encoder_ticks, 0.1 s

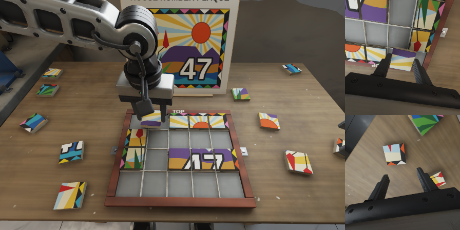R joints 117 101 -115 123 -93 94 -35, 291 -423 61, 0 0 -100, -84 53 0, 66. L joints 107 24 -109 114 -80 73 80, 357 49 66, 0 0 -100, 12 99 0, 51. Torso joints 383. Base. Head -1 53. Camera 114 -1 388, 61 -1 -80, -2 -100 0
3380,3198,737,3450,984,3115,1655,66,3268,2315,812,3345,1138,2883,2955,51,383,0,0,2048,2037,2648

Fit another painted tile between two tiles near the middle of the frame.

3395,3239,725,3410,962,3123,1624,66,3261,2226,825,3339,1136,2869,3067,46,382,0,0,2048,2037,2648
